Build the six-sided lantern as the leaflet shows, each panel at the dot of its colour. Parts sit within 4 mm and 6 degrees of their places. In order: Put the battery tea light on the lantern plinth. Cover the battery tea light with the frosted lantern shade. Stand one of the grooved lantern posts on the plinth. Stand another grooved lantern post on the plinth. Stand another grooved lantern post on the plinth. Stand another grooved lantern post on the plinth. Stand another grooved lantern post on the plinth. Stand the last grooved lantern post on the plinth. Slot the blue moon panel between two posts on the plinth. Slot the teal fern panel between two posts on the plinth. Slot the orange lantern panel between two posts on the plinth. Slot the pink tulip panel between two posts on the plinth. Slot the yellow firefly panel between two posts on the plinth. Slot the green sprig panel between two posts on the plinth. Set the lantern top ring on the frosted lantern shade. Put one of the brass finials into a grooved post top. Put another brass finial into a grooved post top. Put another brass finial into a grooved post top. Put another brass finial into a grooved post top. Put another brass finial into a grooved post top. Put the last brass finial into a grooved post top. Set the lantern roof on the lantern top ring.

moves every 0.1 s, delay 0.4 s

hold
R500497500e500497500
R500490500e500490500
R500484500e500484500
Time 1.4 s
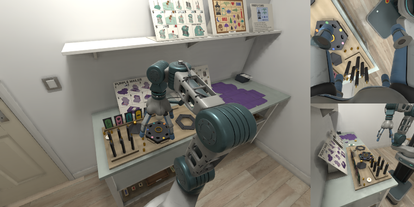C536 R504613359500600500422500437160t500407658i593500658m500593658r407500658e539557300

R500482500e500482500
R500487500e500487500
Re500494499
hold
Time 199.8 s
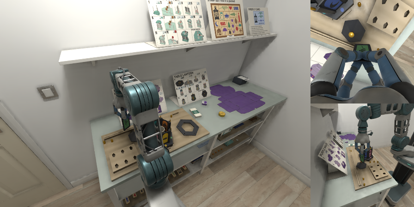C536 R458633399500600501401500485005t500488656i511500658m500512657r488500657e489560335

R550477501499480499500
R550478500500481500500
R551480498500484500500
R552482497500490500500
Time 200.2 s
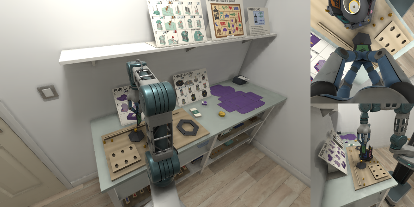C536 R482622399500600500412500453005t500488656i511500658m500512657r488500657e504557330

R553487496500495500500
R553493495
R547500493499500500500
R536508494
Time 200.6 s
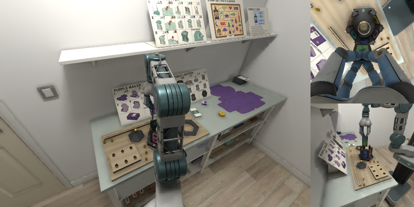C536 R504613398500600500425500434005t500488656i511500658m500512657r488500657e514557327

R523515495
R511518497
R503515499
R500508500
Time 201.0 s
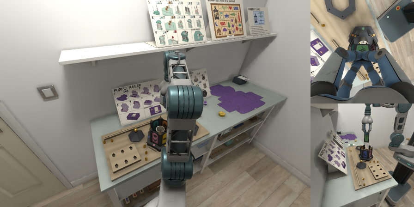C536 R522613396500600500426500433005t500488656i511500658m500512657r488500657e520556324

hold
hold
R499500500
hold
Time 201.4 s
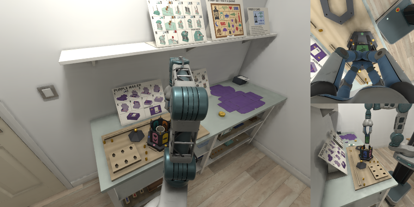C536 R526620395500600500425500433005t500488656i511500658m500512657r488500657e523556323

hold
R500503500
R499506500500499500500
R499507500500498500500
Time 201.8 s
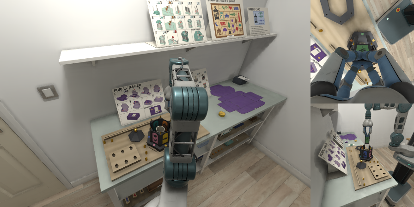C536 R526620395500600500425500433005t500488656i511500658m500512657r488500657e523556323

R499507500
R499505499
hold
hold
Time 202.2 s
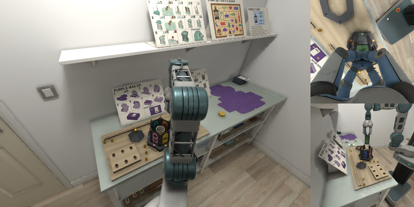C536 R526621395500600500426500433005t500488656i511500658m500512657r488500657e523556323

hold
R500500501
R500502501
R500504500
R500505500
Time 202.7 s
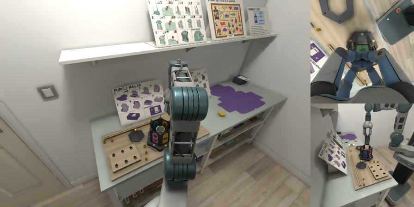C536 R526623394500600500427500432005t500488656i511500658m500512657r488500657e523556322

R500504500
R500504500
R500504500t500507496m501486492
Rm501486492
Rm501486492
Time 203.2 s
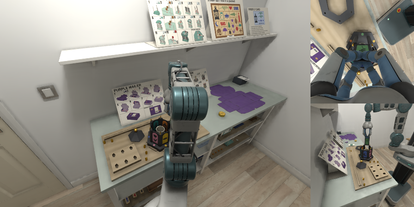C536 R526624395500600500427500432005t500488656i511500658m500512657r488500657e523556323

Rm501486492
Rm501486492
R500503500m501486493
R501512499m501486493
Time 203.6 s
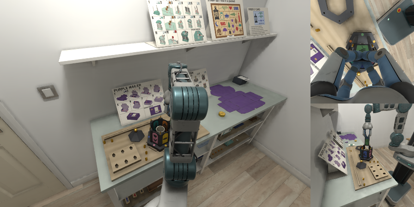C536 R526626395500600500427500432005t500488656i511500657m500512657r488500657e523556323

R501522499500499500500m501486493
R501528499m501486492
R500531499m501486492
R500532499m502486492
R500531500m502486492
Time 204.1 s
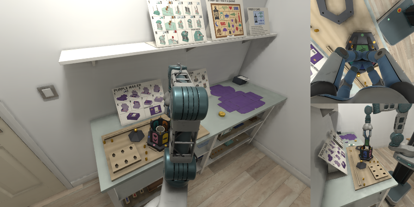C536 R526629395500600500427500432005t500488656i511500658m500512657r488500657e523556323

R500529500m502486492
R500524500m502486492
R500517500m502486492
R500510500m502486492
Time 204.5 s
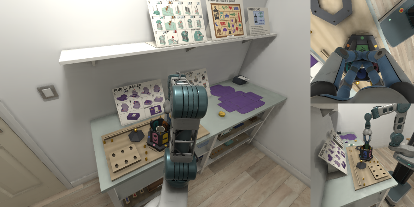C536 R526643394500600500427500431005t500488656i511500658m500512657r488500657e524556325

Rm502486492
R500501499m502486492
Rm502486492
R500500500m502486492
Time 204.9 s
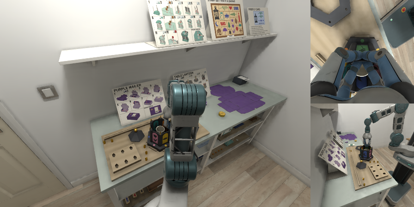C536 R526652394500600500427500431005t500488656i511500658m500512657r488500657e524557329

Rm502486492
Rt500504498i490500495m501491495r509500495
Rt500501499i498500499m500499499r502500499
R500501500t500498500i502500500m500502500r498500500
R500500500t500496500i504500500m500504500r496500500
R500497500t500492500i510500500m500508500r492500500
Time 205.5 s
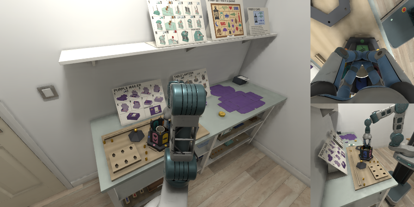C536 R526653394500600500427500431007t500487656i512500658m500513657r487500657e524557329

R500489500t500491500i511500499m500509500r491500500
R501481501t500494501i508500499m500506500r494500500
R504473504t500498501i503500500m500502500
R507472506
R507477505
R505485503i499500500
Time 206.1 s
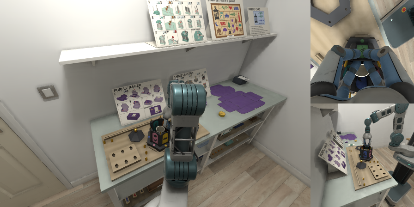C536 R526650394500600500427500431022t500479656i521500657m500521657r480500657e524557327

hold
R501498501
hold
R500500500
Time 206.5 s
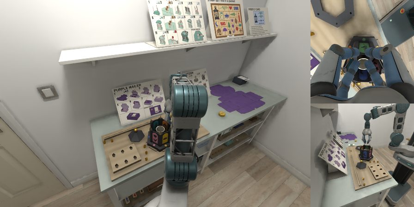C536 R528640396500600500427500431024t500478657i522500658m500522657r478500657e524557326

Rt500498501i503500501m500502501r497500502
Rt500484505i522500506m500516505r476500507
Rt500459507i555500505m500541507r443500505
Rt500444503i578500493m500560502r422500493
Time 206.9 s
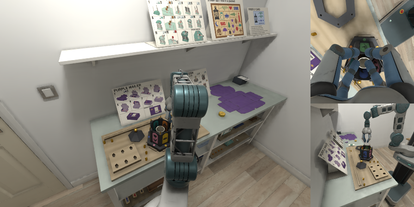C536 R529638397500600500427500431024t500478657i522500657m500522657r478500657e525557326

Rt500449497i581500477m500558496r420500477
Rt500464493m500539493
Ri530500482
Ri513500490r489500491
Rt500498499r494500495
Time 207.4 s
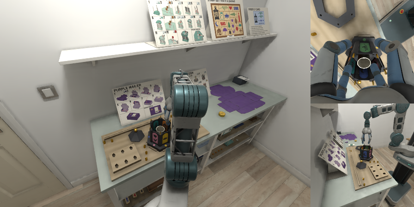C536 R529638397500600500427500431113t500432664i580500662m500565664r419500662e525557326

R502501501t500509499m500491499
R508504504t500512500m500489500
R514506507t500511500m500489500
R517507509t500511500m500489500
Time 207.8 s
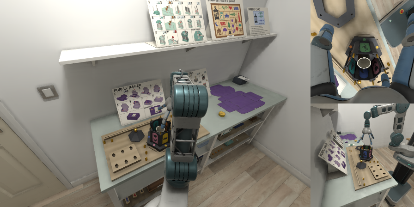C536 R529638397500600500427500431160t500407658i621500641m500592658r379500641e524557326

R517507510t500511500m500489500
R517508510500501500500t500510500m500489500
R517508510t500510500m500489500
R516508510501502500500t500511500m500489500
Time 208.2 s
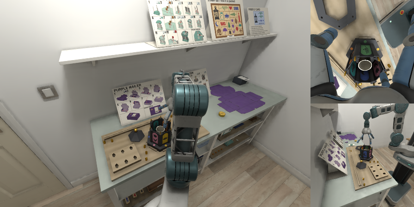C536 R532640398500600500427500431146t500418658i623500638m500583658r376500638e526557328

R516508510501503500500t500510500m500489500
R516509510500503500500t500511500m500489500
R516509511500503499500t500511500m500489500
R515510511501503499500t500511500m500489500
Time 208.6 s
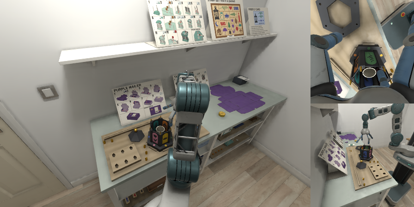C536 R539643402500600499427499432122t500430658i624500638m500571658r376500638e529559334

R515510510501503500500t500512497m500488499
R515511510500503500500t500513487m500488493
R514513510500504500500t500512480m500487484
R511514510500504500500t500513474m500488478
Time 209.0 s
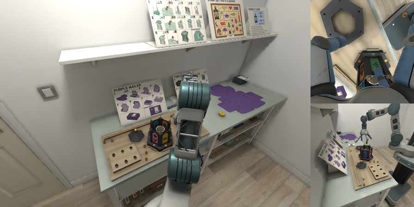C536 R546647407500600499424499435096t500443658i624500638m500558658r376500638e532561339

R510515509501503500500t500507483m500488475
R507517508501503500500t500501500i499500501m500497498
R504518508500503499500t500499498i501500500m500500496
R500519506500503499500m500501500
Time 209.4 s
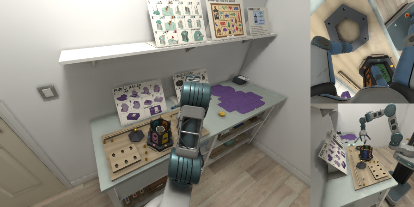C536 R552652411500600499421499439065t500460647i624500638m500543652r376500638e536564345

R496520504501503500500t500503494i497500502m500496494r502500502
R494520501501503500500t500501497i500500499m500499495r500500499
R493520500500503500500t500501499i500500499m500500499
R492519499500503500500t500502498i498500502m500498498r501500501
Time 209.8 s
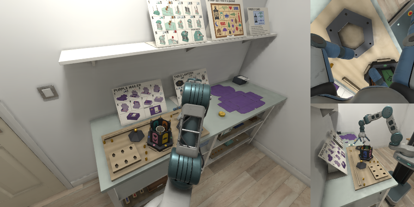C536 R556659415500600500418500443051t500465635i623500639m500535637r376500638e538567350

R493519499500503500500t500501499i501500499m500501500r499500499
R494519499500503500500t500502498i500500501m500498498r501500501
R495520499t500501500i502500499m500502501r499500499
R497518499t500502499i499500501m500498499r501500500
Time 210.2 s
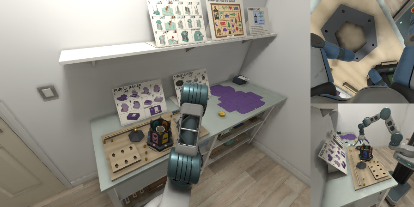C536 R554667416500600500416500446047t500467629i623500638m500533632r377500639e537570353

R499514499t500504498i494500505m500495497r504500503
R500508499t500499500i501500499m500500496r499500499
R500502500t500500499i501500499m500501499r499500499
Rt500498500i504500497m500501498r497500498
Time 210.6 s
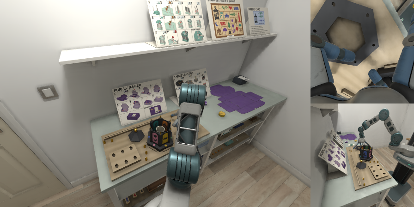C536 R551676415500600499414499450045t500468628i623500639m500533631r377500639e537572356

Rm500500499
R500503500
R500510499
R501516498
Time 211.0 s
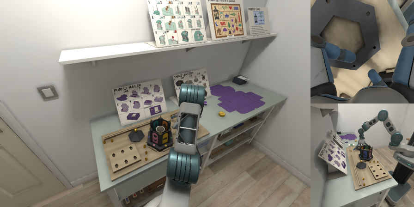C536 R551680415500600500414500450044t500469628i623500639m500532628r377500639e537573358

R501517499501501500500
R500513500
hold
hold
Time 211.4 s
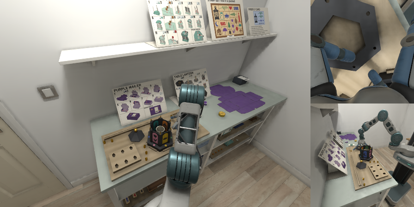C536 R551682415500600499414499450044t500468628i624500638m500531627r376500638e537574359

hold
hold
Rt500509499m500491500
Rt500512499m500488500
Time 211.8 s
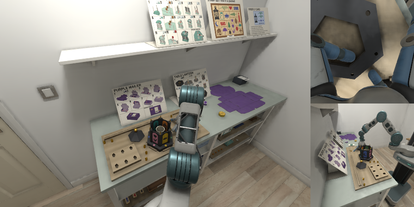C536 R551687415500600500413500451044t500468628i624500638m500531627r376500638e538576360

Rt500512500m500488500
Rt500508500m500491500
Rt500501499i499500501m500498498r501500501
Rt500502497i496500503m500495495r504500503
R500497500i494500505m500495493r506500505
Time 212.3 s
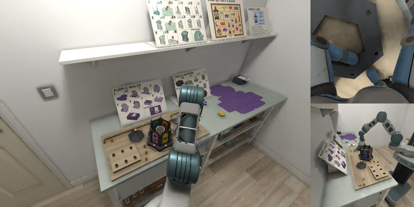C536 R551687415500600500413500450024t500479627i624500638m500522628r376500638e538576360

R500489500t500505497i493500506m500493495r507500506
R500478499500499500500i493500505r507500505
R500467498t500506496i493500505m500493496r507500505
R499459495499497499500t500506495i493500505m500492495r507500505
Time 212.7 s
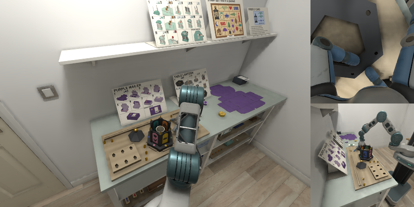C536 R551687415500600500413500450023t500479628i622500640m500521628r378500640e538576360

R497452490499493499500i493500505r507500505
R491450485498491499500t500506495i493500505r507500505
R484451481498490499500i493500504r507500504
R475457478498489499500i493500504r507500504
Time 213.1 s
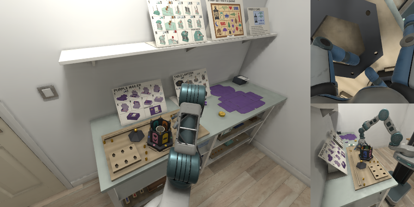C536 R551676414500600500414500449023t500479628i614500646m500521628r386500646e537572356

R467464476498489498500i493500504r507500504
R460470475497489498500i493500504r507500504
R455476475497489499500
R453481475497490499500
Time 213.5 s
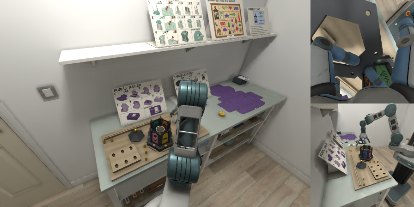C536 R544653406502600499423501437023t500479628i605500652m500521628r395500652e531561341

R452485475497490499500
R450489473497489499500
R452492475498490499500
R458498476498492500500
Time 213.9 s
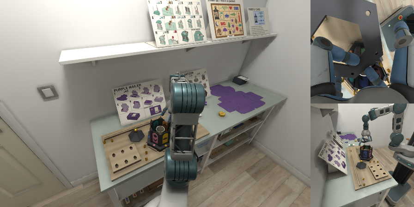C536 R527642396505600498432501426023t500480628i599500656m500521628r400500655e522557329

R469507482498495500500
R481513488
R491517494
R497516497
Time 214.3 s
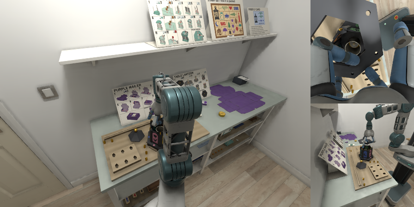C536 R509639387506600496443500418023t500480628i598500656m500521628r402500656e518556322

R500509499
hold
hold
R500500500500499500500
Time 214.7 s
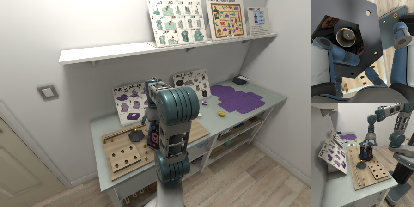C536 R502645382507600495445499417023t500480628i598500656m500521628r402500656e515556320

R500502501
R499503502
R499504501
R500505501
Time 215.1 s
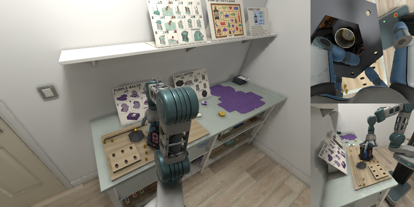C536 R502646382506600495445499416023t500480628i598500656m500521628r402500656e515556320

R500505500
R500505500
R500505500
R500505500
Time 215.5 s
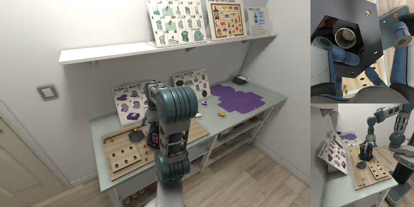C536 R502648383507600494446499416023t500480628i598500656m500521628r402500656e515556321

R500505500
R500505500
R500505500
R500505500
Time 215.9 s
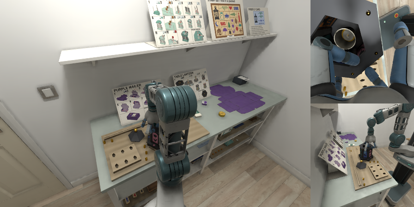C536 R502650383507600494446499416023t500480628i598500656m500521629r402500656e514556322

R500505500
R500504500
R500503500
hold
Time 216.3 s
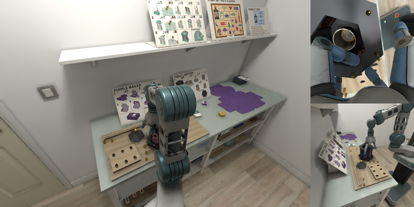C536 R502652383507600494446499416023t500480628i598500656m500521629r402500656e514556323

hold
hold
hold
Rt500503498m500494496
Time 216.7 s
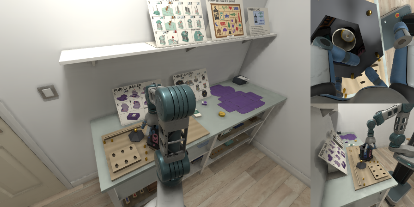C536 R502653383506600495446499416023t500480628i598500656m500522628r402500656e514556324

R501503500t500501500m500499500
Rt500498500m500502500
R500501500t500496500m500504500
R500493500502500503500t500493500i505500498m500506500r495500498
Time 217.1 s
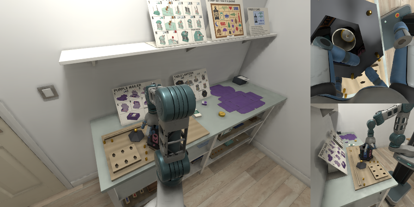C536 R502653383506600495446499416023t500480628i598500656m500522628r402500656e514556324

R500483499504500505500t500494500i514500492m500507500r486500492
R499474496504500505500t500497500i519500488m500503500r481500488
R495470493503500503500i516500489r484500489
R493474494m500499500r491500493
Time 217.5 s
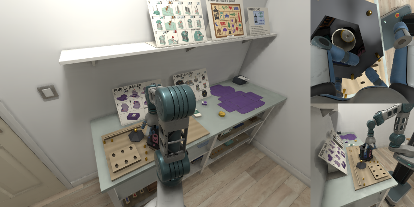C536 R502653383506600495446499416027t500477628i598500656m500524628r402500656e514556324

R494481495i507500494r493500494
R497491497i506500495r494500494
Ri505500495r494500495
R500500500
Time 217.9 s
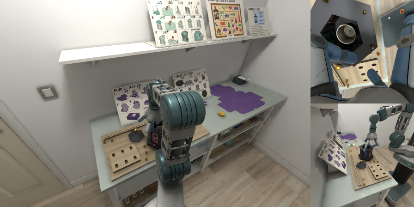C536 R500641381500600501446501416036t500473628i617500644m500528628r383500644e517556313

Ri502500498
hold
Rt500493510i497500503m500506510r504500504
Rt500476525i487500510m500526526r514500511
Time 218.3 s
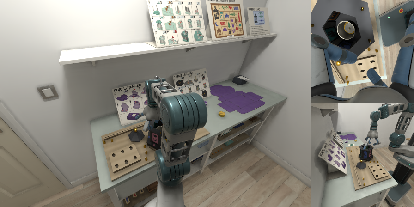C536 R499639380500600500446501416035t500473628i623500640m500527628r377500639e517556312

Rt500455530i476500516m500551530r524500516
Rt500443519i474500516m500559520r526500516
Ri480500510r520500510
Ri489500505r511500505
Rt500492499m500509499
